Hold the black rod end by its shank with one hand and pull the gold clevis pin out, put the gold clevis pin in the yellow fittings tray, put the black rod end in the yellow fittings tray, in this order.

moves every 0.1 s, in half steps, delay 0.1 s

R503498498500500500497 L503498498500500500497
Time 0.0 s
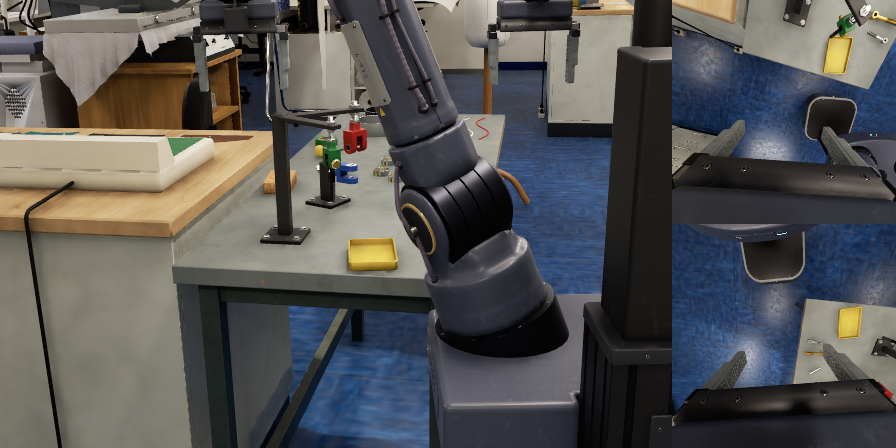C518 R579556603500600500400500503110e627502541 L465551580500600500600500497110e506500513

R494504499497502502500 L506502501502498496500
R484512501493508507491 L510510508502496489491
R472522505487514514500 L516520513505494479500
R462528509481518518494 L524528520507492471485
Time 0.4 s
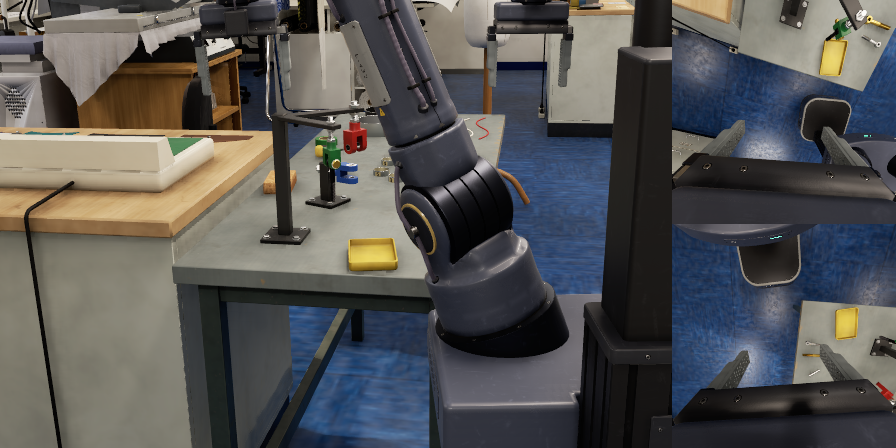C518 R576558603497600496400497507101e626503543 L466553582506600501600494499106e505500514

R454534510478520520500 L528532522509490467500
R451536510478522520494 L527532525508490465494
R450536508478522520500 L527532525509490464500
R451534510477522523494 L528532527509490464494
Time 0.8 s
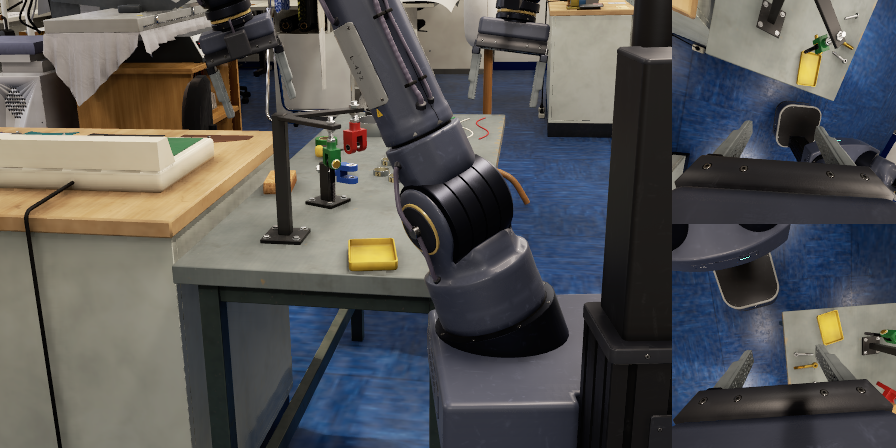C518 R566565606481597482404485524089e623509551 L472560587529595508595470505089e502502519

R450532512477522523500 L527532525509490464500
R450532512477522523494 L527530525509490464494
R449534511478522520500 L527530525509490464500
R449534511478522520494 L527530525509490464494
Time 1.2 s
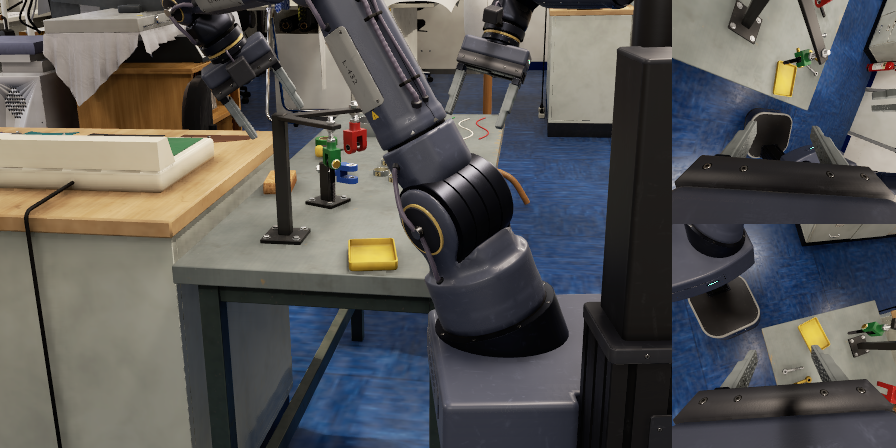C518 R555573609462588471412476542077e621516560 L477567593552584517584446509077e498505524

R449532514477522523500 L525530526509490464500
R451530514477522523494 L525528526509490464494
R451532514477524523500 L525528526509488464500
R450532515479522522494 L525528526509488464494
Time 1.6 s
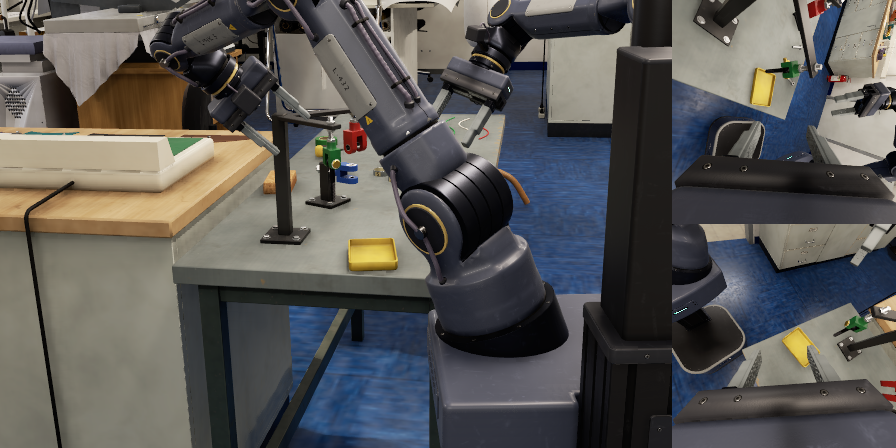C518 R544580612444575464425473560065e619524567 L482574599571566526566425510065e493509529

R451530514478522520500 L525526526509490464500
R450530515476522521494 L523528526509490464494
R450530515477522523500 L523528526509490464500
R453530516479522522494 L521526524508490465494
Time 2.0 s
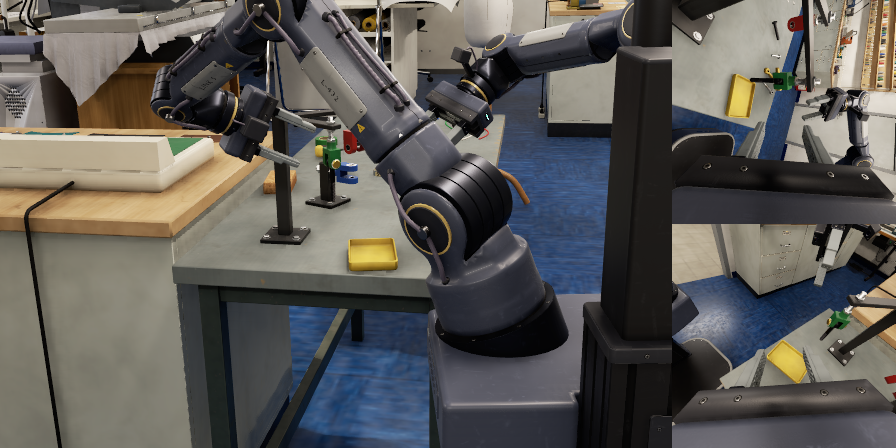C518 R532587616428559463440474575053e618533574 L487580605583543536543410509053e486515534

R453530516478524520500 L520526525508490465500
R454530517478524520494 L520526525509490464495
R454530517479522522500 L520524525509490467500
R452530519477522523494 L519524524509490467500
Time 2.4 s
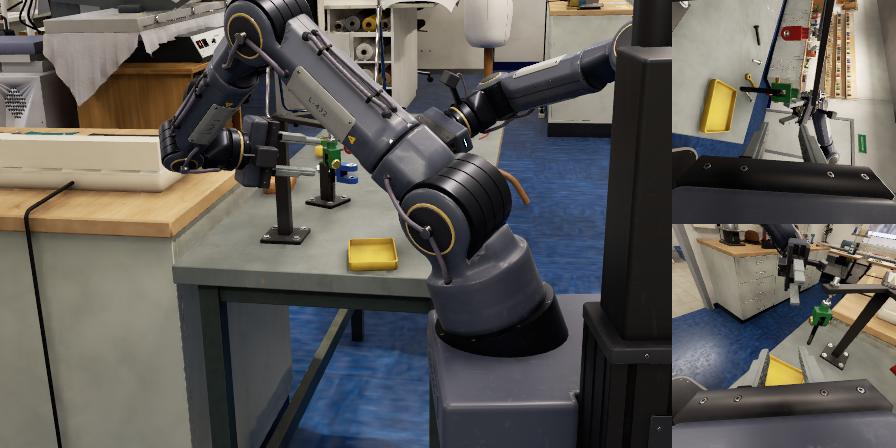C518 R522594620415541468457480588041e618542579 L491586611588518544518402505042e480524539

R454528517477522523500 L514518517506492474500
R452530519476522521495 L510512510505494482500
R455528519478522520500 L506504505503496491500
R456528518479522519500 L504502502502498496497
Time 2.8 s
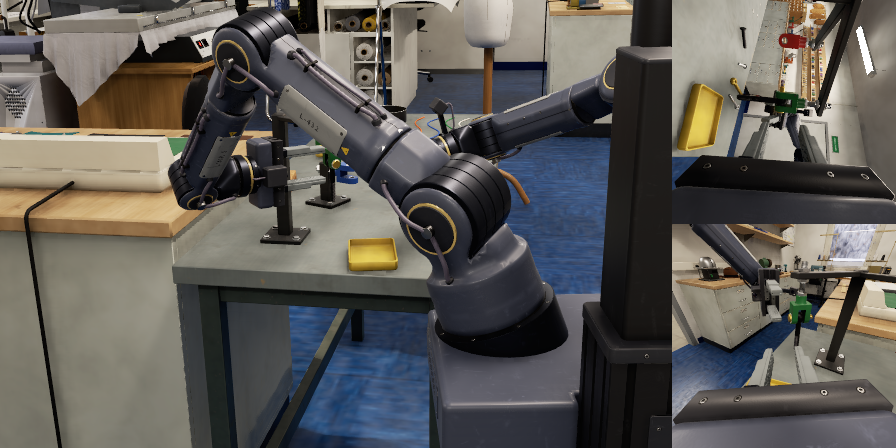C518 R511601624405522477474491596030e616555584 L493590615587501549501400502042e475532542

R469520514484518516500 L504500499500500500497
R480516509489512512500 L503498498500500500497
R489506505493508507500
R496502501497504502497 L501498497500500500497
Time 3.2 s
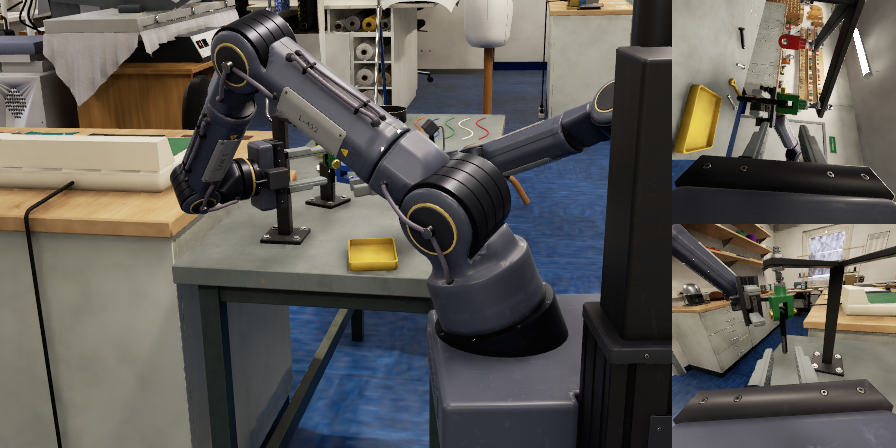C518 R505605627401510486486499599030e613565585 L493590615587500550499400501040e474533543

hold
R502498496501500502497
R502498496501500502497
R502498499500500500500
